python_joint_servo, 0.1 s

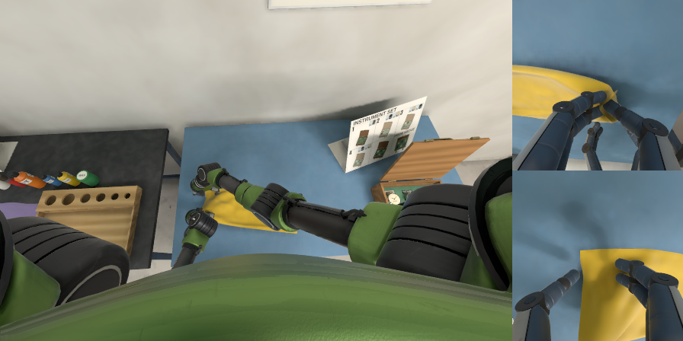R joints -48 29 36 38 -47 108, 412 210 39, 1 -8 -100, 14 -99 8, 51, tips 0 -35 145, 12 33 147, -12 33 147. L joints -22 -34 107 -41 -68 -64, 291 202 73, 26 -16 -95, 28 96 -8, 0, tips 0 16 142, 12 4 145, -12 4 144. Torso joints 816. Base. Head -4 66. Camera 91 -2 998, 41 -3 -91, -7 -100 0
right.servo_j([-0.839, 0.500, 0.633, 0.656, -0.818, 1.893])
right.gripper.move(0.051)
right.move_thumb(0.000, -0.035, 0.145)
right.move_index(0.012, 0.033, 0.147)
right.move_middle(-0.012, 0.033, 0.147)
left.servo_j([-0.381, -0.586, 1.871, -0.711, -1.179, -1.108])
left.gripper.move(0.000)
left.move_thumb(0.000, 0.016, 0.142)
left.move_index(0.012, 0.004, 0.145)
left.move_middle(-0.012, 0.004, 0.144)
torso.move(0.816)
base.move(0.000, 0.000, 0.000)
head.move(-0.069, 1.151)

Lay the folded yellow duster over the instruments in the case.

right.move_thumb(0.000, -0.034, 0.145)
right.move_index(0.012, 0.034, 0.147)
left.servo_j([-0.381, -0.585, 1.871, -0.711, -1.180, -1.109])
left.move_thumb(0.000, -0.001, 0.134)
left.move_index(0.012, 0.019, 0.135)
left.move_middle(-0.012, 0.018, 0.136)
